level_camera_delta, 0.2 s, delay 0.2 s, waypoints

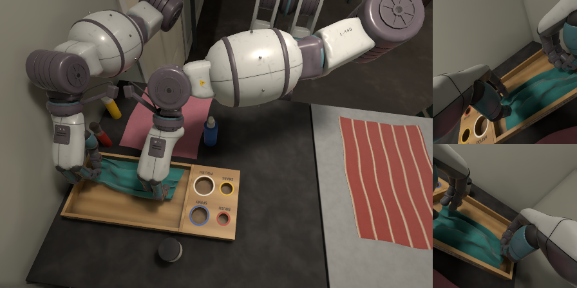R -302 561 237, 1 100 1, -15 1 -99, 0, tips 22 49 151, 30 67 153, 6 69 153. L -120 558 210, 1 100 0, 19 0 98, 23, tips 21 -36 153, 30 -80 155, 6 -80 154. Base. Camera 625, 3 87 49, 100 -4 0

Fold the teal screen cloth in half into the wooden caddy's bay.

R499516498499500501505t499496502i500505501m500502501 L499514498499500501499t501500500i500500499m500500500 B500500500
